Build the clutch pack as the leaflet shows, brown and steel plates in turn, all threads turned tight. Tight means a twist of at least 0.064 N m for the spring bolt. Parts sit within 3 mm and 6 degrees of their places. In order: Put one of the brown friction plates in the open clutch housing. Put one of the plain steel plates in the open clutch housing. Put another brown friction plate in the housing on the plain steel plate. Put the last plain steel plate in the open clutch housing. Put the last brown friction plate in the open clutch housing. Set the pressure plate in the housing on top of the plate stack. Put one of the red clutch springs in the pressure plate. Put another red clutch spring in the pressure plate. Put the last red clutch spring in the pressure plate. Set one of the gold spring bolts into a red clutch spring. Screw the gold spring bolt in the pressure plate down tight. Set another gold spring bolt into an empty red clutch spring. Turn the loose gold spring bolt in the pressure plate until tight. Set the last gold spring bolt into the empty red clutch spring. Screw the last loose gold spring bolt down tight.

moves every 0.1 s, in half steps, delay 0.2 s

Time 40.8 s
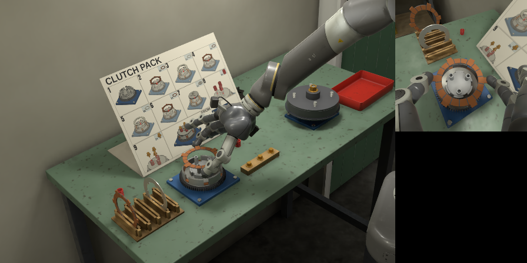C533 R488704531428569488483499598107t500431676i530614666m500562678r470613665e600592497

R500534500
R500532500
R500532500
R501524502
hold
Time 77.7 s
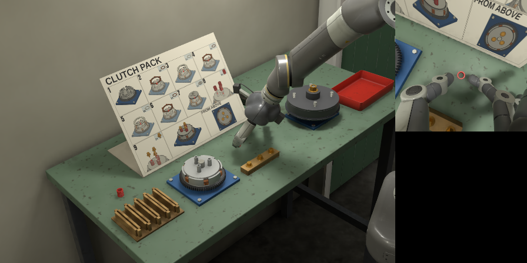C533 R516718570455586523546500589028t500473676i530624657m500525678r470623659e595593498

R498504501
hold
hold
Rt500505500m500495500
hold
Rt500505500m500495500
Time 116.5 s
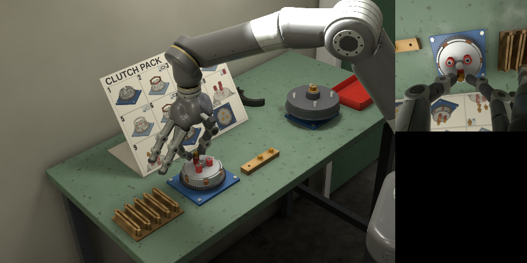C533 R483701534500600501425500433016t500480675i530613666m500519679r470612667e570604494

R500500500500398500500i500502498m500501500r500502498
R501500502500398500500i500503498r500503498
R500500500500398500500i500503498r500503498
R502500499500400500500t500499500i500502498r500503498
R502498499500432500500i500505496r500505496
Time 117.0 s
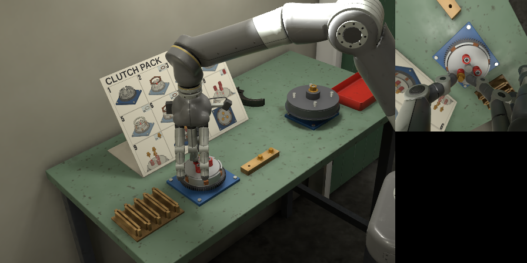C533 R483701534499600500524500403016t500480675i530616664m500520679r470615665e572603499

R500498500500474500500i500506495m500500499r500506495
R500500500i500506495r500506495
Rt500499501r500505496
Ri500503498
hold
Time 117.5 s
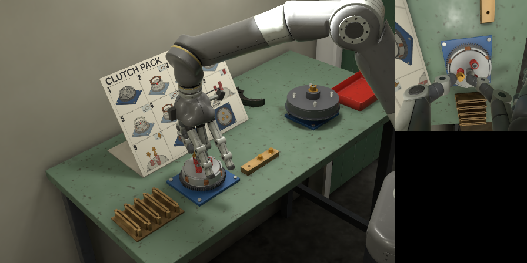C533 R483701534499600500552501415017t500479675i530623659m500520678r470623658e573603501

R500500500500502500500t500505500i500501499m500495500r500500499
R500498500500506500500
R500498500500512500500t500505500r500501499
R500500500500524500500t500499500m500495500e495500489
R499500498500544500500t500501500m500499500
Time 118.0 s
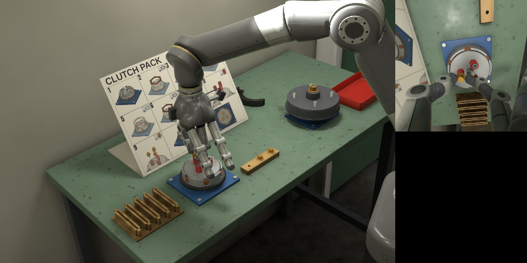C533 R483701534499600500549501413011t500481676i530623659m500516678r470624657e572603501

R499500498500572500500t500504498i500501499m500495498r500498502
R498500501500594500500t500507497i500499501m500494497r500493506
R498500501498602501500t500508497i500496503m500492497r500493506
R500500500500604500500i500495504m500491497r500492506
R500500500500602500500t500508497i500494504m500490496r500492506
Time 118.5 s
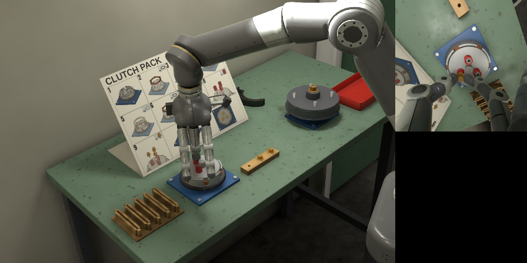C533 R483701534500600500489500401009t500482676i530621660m500514678r470621660e571603497

R500500500500602500500t500509497i500492506m500489496r500492506e489504476
R500500500500604500500i500492506m500488495r500492505
R500500500500604500500t500510496i500492505m500487494r500492505
R500500500500604500500i500493504r500492505
R500500500500606500500i500494504m500487495r500492505
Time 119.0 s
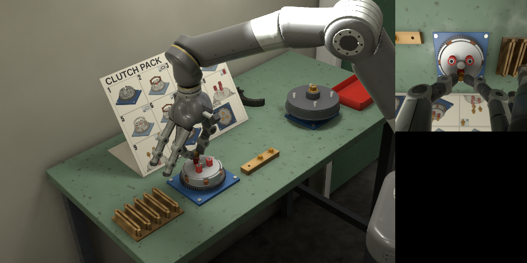C533 R483701534500600500411500455008t500483676i530610668m500513677r470609669e568604491

R500500500500606500500i500493504r500492504
R500500500500608500500e484512471
R500500500500608500500i500497501r500496502
R500500500500608500500i500497501r500497501
R500500500500608500500
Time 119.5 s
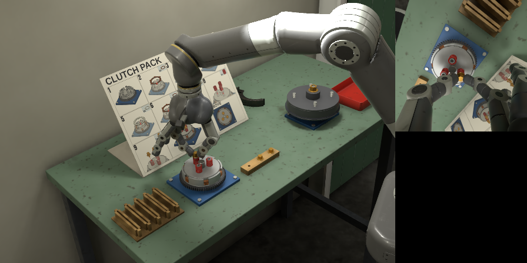C533 R483701534500600500415500553007t500483676i530600674m500513677r470598675e565607484

R500500500500610500500i500496502r500498501e479516469
R500500500500612500500
R500500500500612500500
R500500500500614500500
R500502500500614500500e473528462
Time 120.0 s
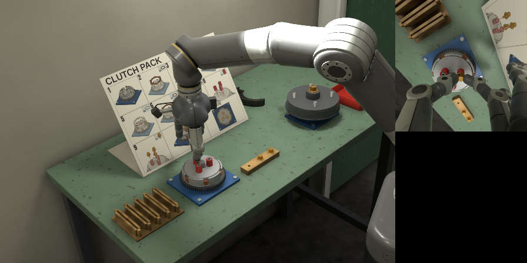C533 R483701534500600500504500600007t500483676i530596676m500513677r470595676e560611476

R500500500500612500500
R500500500500614500500
R501502502500614500500
R501502502500614500500e468546461
R500500500500598500500
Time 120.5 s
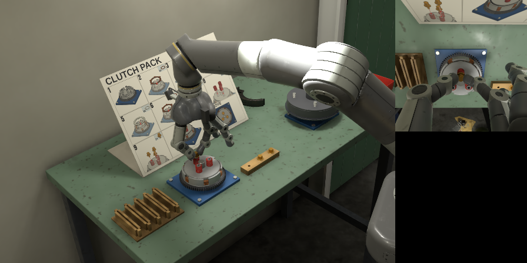C533 R483701534500600500591500542007t500483676i530595676m500514678r470595676e553619465

R500500500500556500500
hold
hold
R501500502500494500500t500509497i500499500m500488495
R501500502500490500500t500504499m500495498
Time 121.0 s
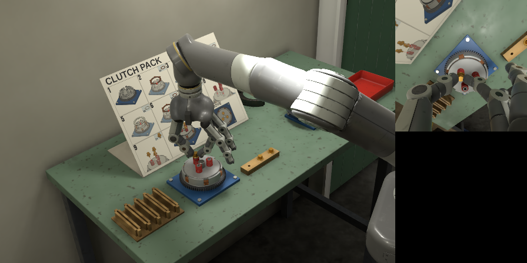C533 R483701534500600500599500486007t500483676i530595676m500514678r470595676e549625461

R501500502500480500500t500499500i500501500m500501500
R501500502500464500500t500498500i500501500m500502500
R501502502500430500500t500497500m500503500
R501502502500402500500t500497500m500503500
R501498502500390500500
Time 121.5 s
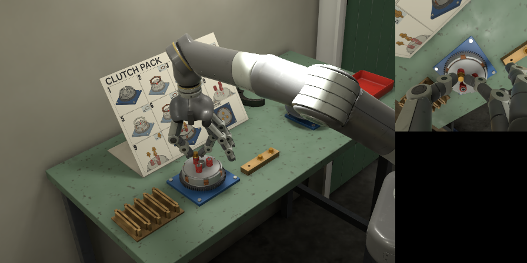C533 R483701534501600500598499519012t500481676i530596676m500516678r470595676e552621464

R500498500498386501500e527466536
R500500500498386501500
R498500501501388502500i500513493m500501500r500514493
R498498501501388502500i500520488r500517491
R500498500500386500500i500520487r500521487
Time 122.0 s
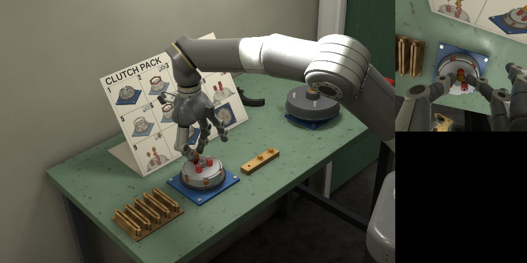C533 R483701534501600500540500592016t500479676i530596676m500518678r470595676e559612475

R500500500500390500500i500514490m500501500r500516488
R500500500500392500500i500510492r500510492e514488527
R499500498500392500500i500507494r500505496
R498500499500392500500r500505496
R500498500500392500500r500505496
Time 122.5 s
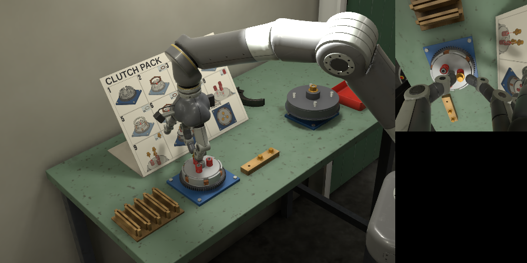C533 R483701534500600501431500572017t500479676i530622659m500520678r470619662e564607484

R500498500500392500500i500501499r500503497
R499500498500394500500
R499500498499398498500e507496517
R502500499499398498500
R501502498500396500500
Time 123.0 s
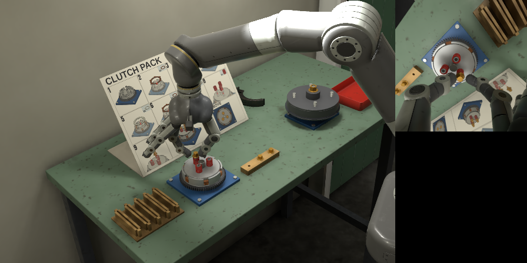C533 R483701534500600501401500488018t500479676i530624657m500520678r470624657e568605491

R502500499500398500500
R502498499500398500500
R500500500500398500500
R501500502500398500500
R500500500500398500500e506498513
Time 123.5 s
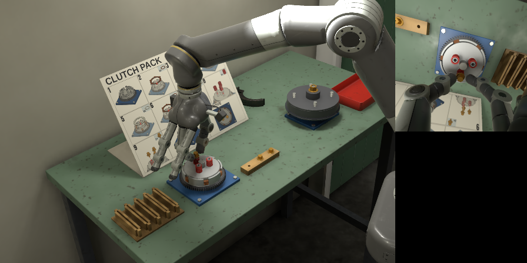C533 R483701533500600501455500411018t500479676i530624657m500520678r470625657e571603496

R502500499500396500500
R502500499500398500500
R501498502500430500500
R500498500500472500500
R499500498
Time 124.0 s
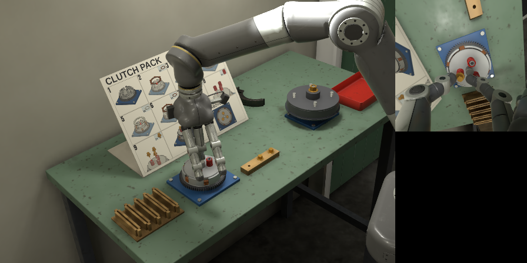C533 R483701534499600500547501412018t500479676i530624657m500520678r470625657e572603501

hold
Rt500502500m500499500
R500500500500504500500t500506500m500495500
R500500500500506500500
R500500500500516500500t500506500m500495500
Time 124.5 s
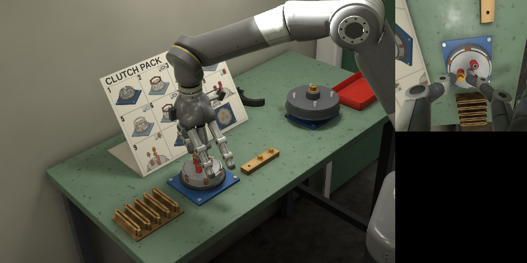C533 R483701534499600500551501414014t500480676i530624657m500518678r470625657e572603501

R499500498498530501500t500500499m500499500
R499500498498556501500t500504498i500499501m500495498r500499501
R500500500499584498500t500508497i500494505m500490496r500493506
R500500500499598498500t500512495i500493506m500486494e490504478
R500500500500602500500t500511496i500492506r500492506
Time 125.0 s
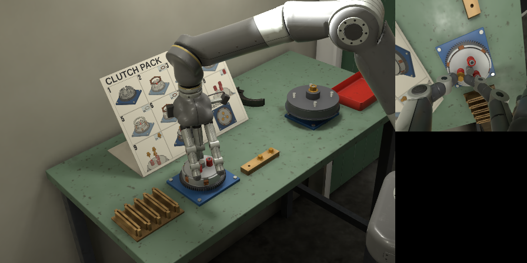C533 R483701534500600500510500401009t500482676i530623658m500514678r470623659e571603499

R500500500500604500500i500492506r500492506
R500500500500604500500i500492506r500492506
R499500498502602499500i500492505r500492505
R499500498502602499500i500492505r500492505
R499500498500604500500i500492505r500492505e487506475
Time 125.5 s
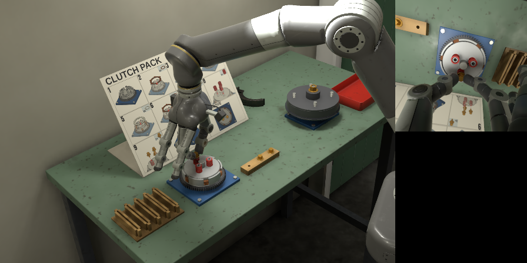C533 R483701534500600501417500445007t500483676i530609669m500514677r470609669e569604493

R500500500500606500500i500492505r500492505
R498500501500606500500i500492504r500492504
R498500501500606500500i500493503
R500500500500608500500
R500500500500608500500i500497502r500497501e486510471
